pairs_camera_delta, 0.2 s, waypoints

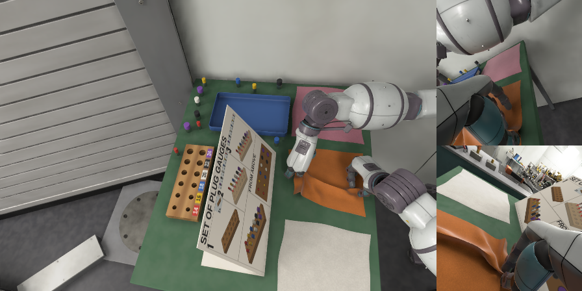R 269 95 996, 8 52 85, -55 73 -39, 0, tips 21 34 152, 29 53 151, 5 54 151. L 451 123 947, 9 52 85, 17 83 -53, 32, tips 20 -27 154, 29 -98 154, 6 -60 154. Base. Camera 945, -14 -52 -84

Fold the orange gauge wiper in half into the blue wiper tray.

R: position x=+0 y=+3 z=+5 rotation rx=-0.4 ry=-0.5 rz=+0.0 thumb thumb_x=+3 thumb_y=+32 thumb_z=-11 index index_x=+0 index_y=-15 index_z=-8 middle middle_x=+2 middle_y=-5 middle_z=-4 | L: position x=+1 y=+1 z=+7 rotation rx=+0.2 ry=+0.1 rz=-0.2 grip=-17 thumb thumb_x=+1 thumb_y=-14 thumb_z=-2 index index_x=+0 index_y=+1 index_z=+1 middle middle_x=+0 middle_y=+0 middle_z=+0 | base forward=+0 left=+0 turn_left=+0.0
